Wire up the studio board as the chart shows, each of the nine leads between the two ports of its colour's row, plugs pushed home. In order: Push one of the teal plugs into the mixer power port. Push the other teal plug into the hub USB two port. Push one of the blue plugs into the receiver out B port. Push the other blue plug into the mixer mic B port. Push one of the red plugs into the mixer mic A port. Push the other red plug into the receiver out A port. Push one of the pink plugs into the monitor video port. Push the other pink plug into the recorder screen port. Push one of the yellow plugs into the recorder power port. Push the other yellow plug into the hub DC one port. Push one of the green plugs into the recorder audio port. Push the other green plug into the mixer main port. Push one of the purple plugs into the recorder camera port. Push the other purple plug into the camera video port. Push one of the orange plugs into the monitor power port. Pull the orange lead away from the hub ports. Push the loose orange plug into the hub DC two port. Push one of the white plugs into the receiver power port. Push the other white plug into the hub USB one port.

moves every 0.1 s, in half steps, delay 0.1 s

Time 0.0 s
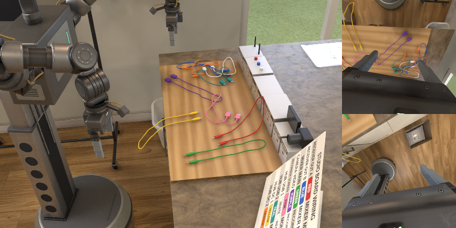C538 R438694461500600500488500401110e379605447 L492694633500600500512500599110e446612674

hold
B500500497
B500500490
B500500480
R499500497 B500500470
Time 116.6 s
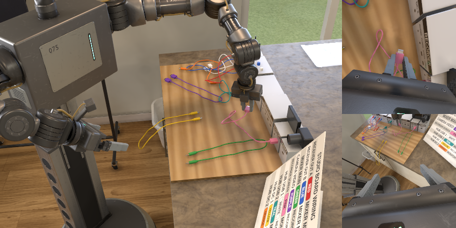C538 R449671441551566555574500432110e357598387 L566733546514598515582497442021e535632582

L521500484512608502500e500512513
L520502486511594500500e500510513
L519508490509572499500
L521522495504546499500
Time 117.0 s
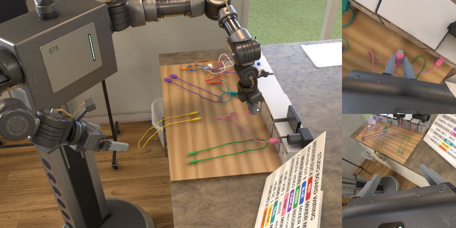C538 R449671441551566555574500432110e357598387 L570733543523597511524505403021e535634583

Re500502500 L524530498503524499500e501526498
Re500502500 L525538500501510498500e501536498
L523538502e499536496
L516528502e500520489
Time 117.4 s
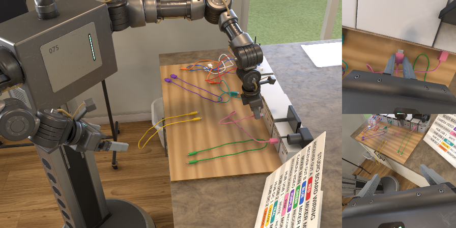C538 R449671441551566555574500432110e357598387 L575740543525597509508507401021e535640582

Re500500500 L510518501e499512491
hold
L499504502
hold
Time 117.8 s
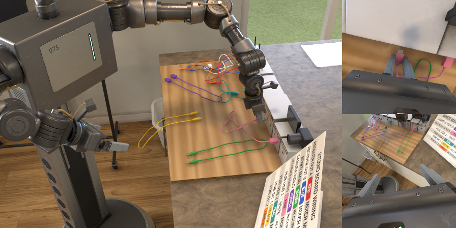C538 R449671441551566555574500432110e357598387 L577743543525596508508507401021e535642581

hold
hold
L500500500497500501490
L500500500493500502500
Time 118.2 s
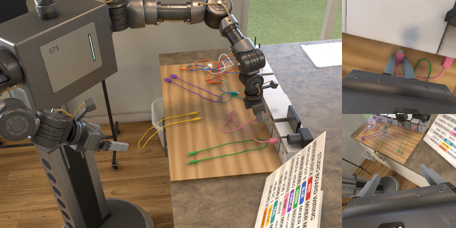C538 R449671441551566555574500432110e357598387 L577743543525597508508506400021e535642581

L500500500489500500500
L500500500489500500500
L499502502489500500500
L499502502487500502500
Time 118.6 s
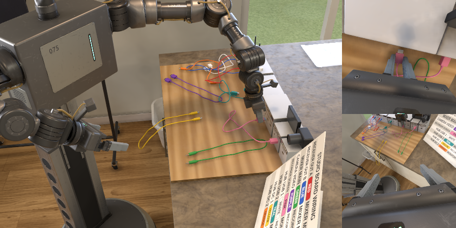C538 R449671442551566555574500432110e357598387 L577743543524597501508499400021e535642586

L499500502487500502500
L500500500489500500500
L502500501492500499500
L504500499
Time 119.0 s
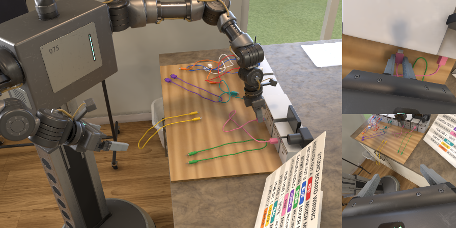C538 R449671441551566555574500432110e357598387 L577744543524597493508491401021e534642592

L506500500
L508500501
L510500501
L510500501
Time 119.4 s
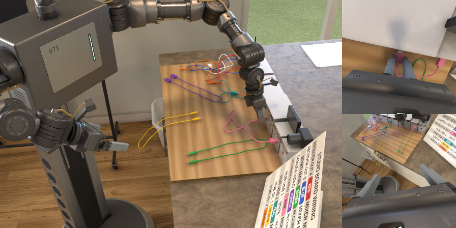C538 R449671441551566555574500432110e357598387 L579744543524597492508490401021e534643591

L510500501
L513498500
L515498501
L518500502
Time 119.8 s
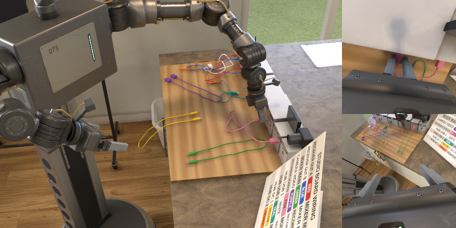C538 R449671441551566555574500432110e357598387 L580744543523597492508490401021e534643590

L520500503
L520500503
L525500502
L527500503
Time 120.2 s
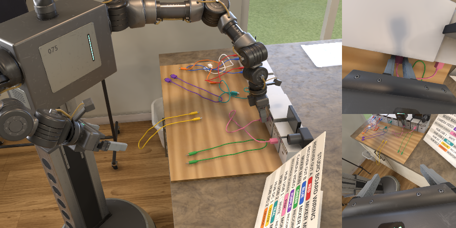C538 R449670441551566555574500432110e357598387 L582744543522597492507490401021e534643589

L525500502
L528500504499498496500
L504502501499500497500
hold
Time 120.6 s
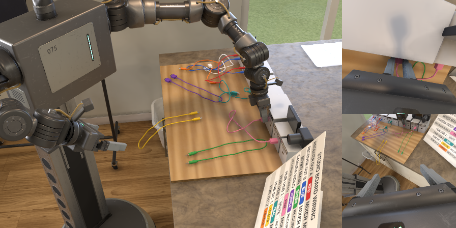C538 R448670441551566555574500432110e357598387 L582744543522597492507491401020e535644589

hold
hold
L504500499501498498500
hold
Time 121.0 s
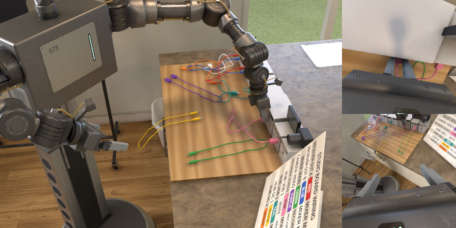C538 R449671441551566555574500432110e357598387 L582744543522597492507490401020e534643590

L502500501
L498500499499500497500
L494500500
hold
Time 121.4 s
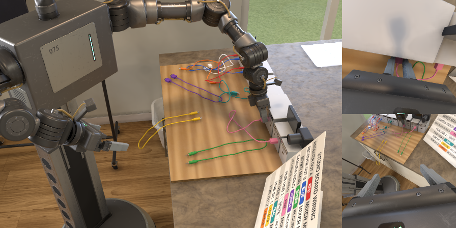C538 R450671441551566555574500432110e357598387 L582744543524597492507490401020e534643591

hold
hold
L498498499500500500500
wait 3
L500500500
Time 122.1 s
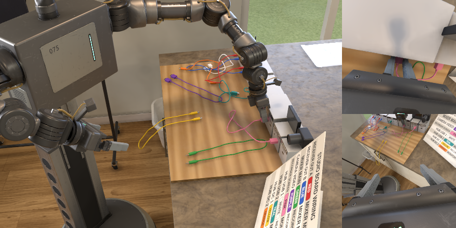C538 R449671441551566555574500432110e357598387 L582744543524597492507490401020e534643591

hold
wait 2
L500500500500500500510
L500500500500500500508
hold
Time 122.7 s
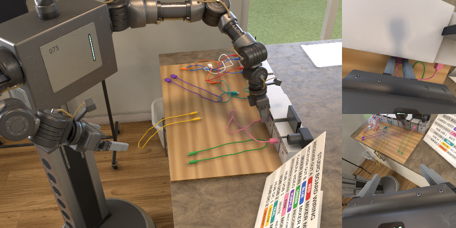C538 R449671441551566555574500432110e357598387 L582744543524597492507490401022e534643591

hold
L497498501
L496488501
L492476499
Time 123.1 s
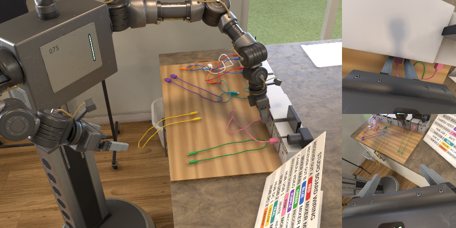C538 R449671441551566555574500432110e357598387 L582744543524597492507490401028e534643591

L485460499
L478450503502500501505
L470456513501502503500
L462472529503506503500
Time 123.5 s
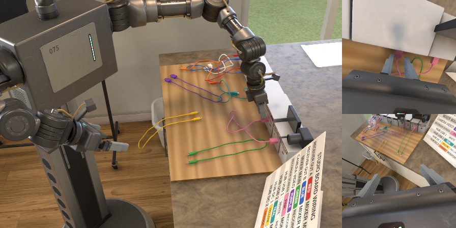C538 R449671441551566555574500432110e357598387 L578735543524597492507490401033e533638596

L460488560504512506500
L460496588506520508500
L460500613505524510500
L458502625507526511500
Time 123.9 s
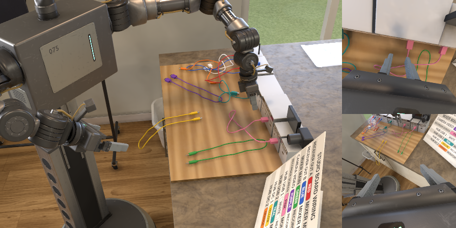C538 R449671441551566555574500432110e357598387 L570733557519598493497493400033e528636612

L456500631507528509500
L457500629507528509500
L455502628509526510500
L459502623510526508500
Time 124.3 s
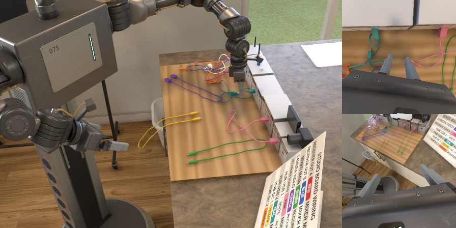C538 R449671442551566555574500432110e357598387 L561733584512599495478497402033e517637632

L464506608508524507500
L472512586507518505500
L481514555505510504500
L489516532504506501500
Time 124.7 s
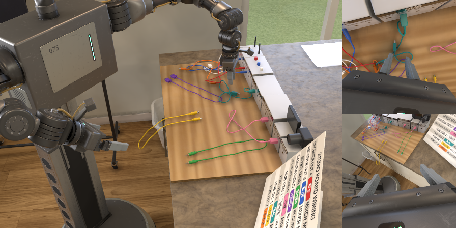C538 R449671442551566555574500432110e357598387 L554734604507600499463501407033e508639642

L496512511
L499508504502500501500
hold
hold
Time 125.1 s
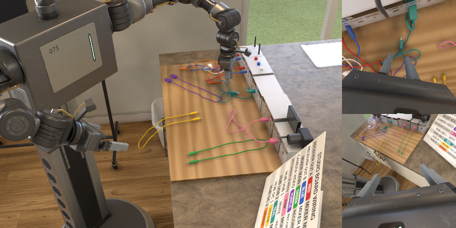C538 R449671441551566555574500432110e357598387 L553737607506600500462502408033e508639642

hold
L501494498
L501486498
L501482498499494502500
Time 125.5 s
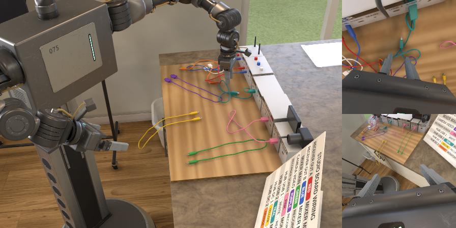C538 R449671442551566555574500432110e357598387 L553736607506600500462502407033e508639642

L499482497498488506500
L498492495497476509500
L496504492497468514500
L498514495498472512500
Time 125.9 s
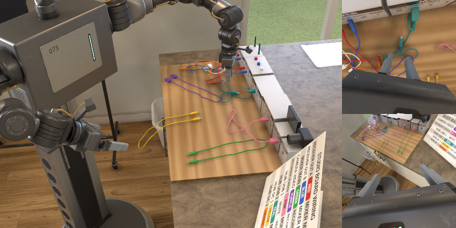C538 R449671442551566555574500432110e357598387 L553734606500600499477499403033e510639640

L499516497497482508500
L498512499499490504500
L498506499
hold
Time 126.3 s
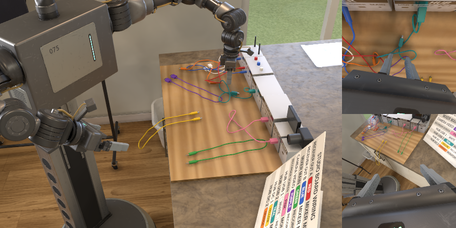C538 R449671441551566555574500432110e357598387 L553736605496600497486497401033e511639639

hold
hold
L513506498496502501494
L524514498494502500500
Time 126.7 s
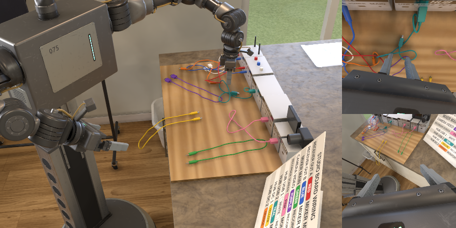C538 R449671441551566555574500432110e357598387 L554737605496600496485496401033e512639638

L527528497494502500500
L525538496494500500500
L517548495496500501500
L508552494
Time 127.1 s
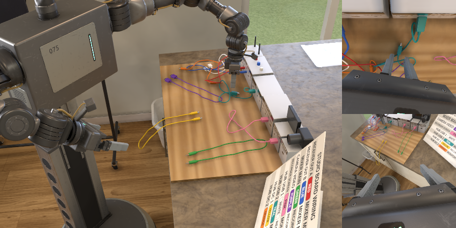C538 R449671441551566555574500432110e357598387 L558744605496600492485492402027e516641634

L502550494
L499540497
L499526497
L500512500
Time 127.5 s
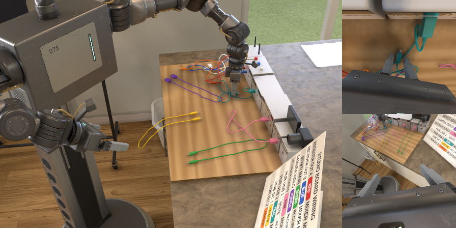C538 R449671441551566555574500432110e357598387 L559753604496600492484492402027e518644630

L500504500
hold
hold
L500498500500500500494
hold
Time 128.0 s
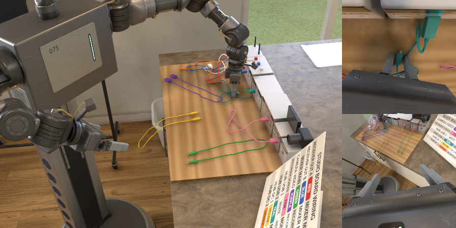C538 R449671441551566555574500432110e357598387 L559753604496600492484492402027e518644630

L500500500500500500494
hold
L500500500500500500494
hold
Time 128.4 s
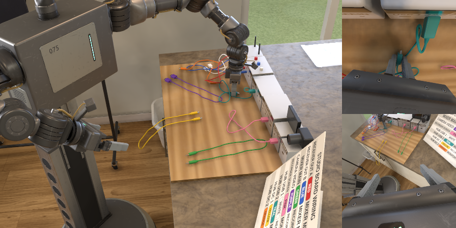C538 R449671441551566555574500432110e357598387 L559753604496600492484492402012e518644630

L500500500500500500496
hold
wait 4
L500494500
L498486499500502500500
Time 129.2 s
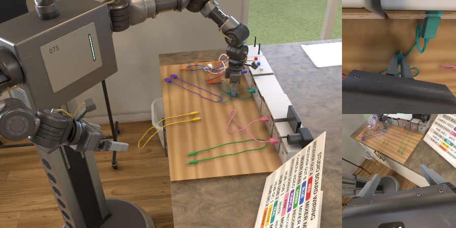C538 R449671441551566555574500432110e357598387 L559753604496600492484492402011e518644630

L496476494501510498500
L491470488501520496500
L481472474500538494500
L473480463501556490500
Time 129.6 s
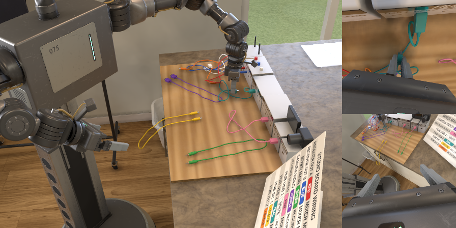C538 R449671442551566555574500432110e357598387 L557748601498600493470493405011e516642632

L467490455503572486500
L466496452501576485500
L470500458494566492500
L475500468487550500500
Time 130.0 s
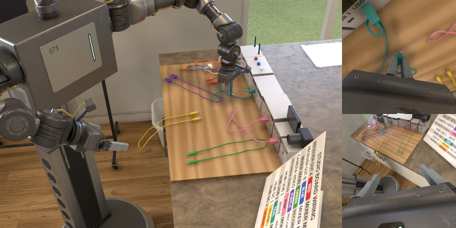C538 R449671441551566555574500432110e357598387 L550747592503600493427498431011e515642634

L485500482480530514500
L493500491475514527500e511496487
L497500497472504537500
L499500497470500542500
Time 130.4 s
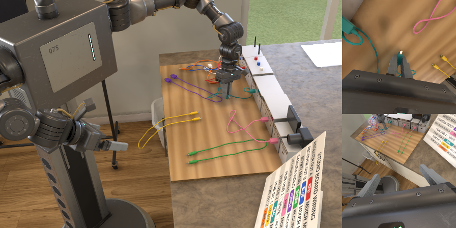C538 R449670442551566555574500432110e357598387 L548747589485596477421475445011e517641632

L498500499469500546500
L499498497469500546500
L497498497471500541500
L497498497475498534500
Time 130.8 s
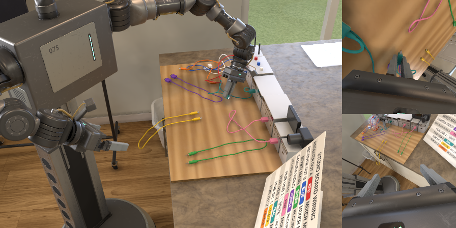C538 R449671441551566555574500432110e357598387 L548747589457580458434440454011e525648618

L498498499482498526500
L499498497488498517500
L498498495493494508500e500522487
L494500494497484503500
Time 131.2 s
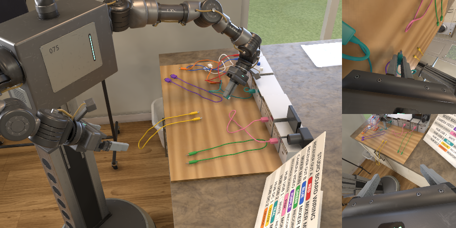C538 R449671441551566555574500432110e357598387 L548746588448569449444428459011e528655609

L490502492500470500500
L488504487500456500500
L488504485501444498500e424480632
L491502482501432498500e412464630
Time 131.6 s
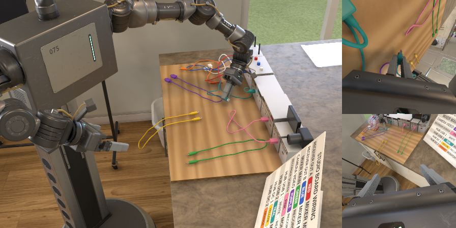C538 R449671441551566555574500432110e357598387 L545748586464569438458428445011e518655628

L492496476501424498500e422452606
L488494473499420497500
L487496470497420497500
L488498473496422499500
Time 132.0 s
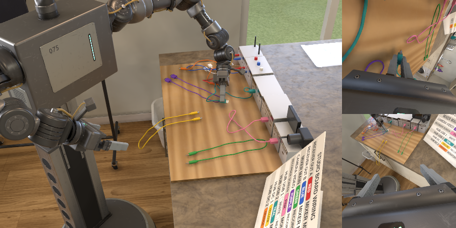C538 R449671442551566555574500432110e357598387 L543748581501570429491429430011e505646644

L488500474498422499500
L485502476498422499500
L486502480498428499500
L487502483498438499500
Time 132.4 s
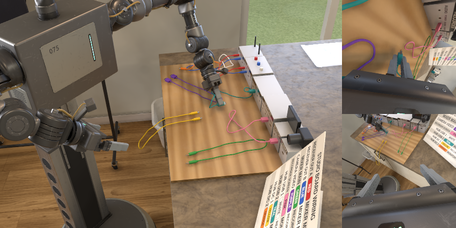C538 R449671442551566555574500432110e357598387 L540749576537569438527428436011e503645646

L490502486500454500500
L493502491500472500500
L497502497500486500500
hold
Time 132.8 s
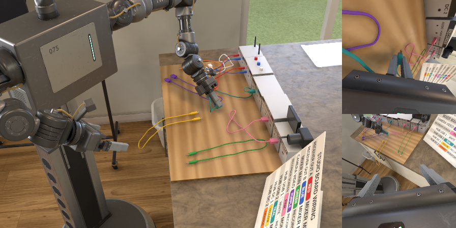C538 R449671441551566555574500432110e357598387 L539749575551569449541428444011e504648645

hold
hold
hold
hold
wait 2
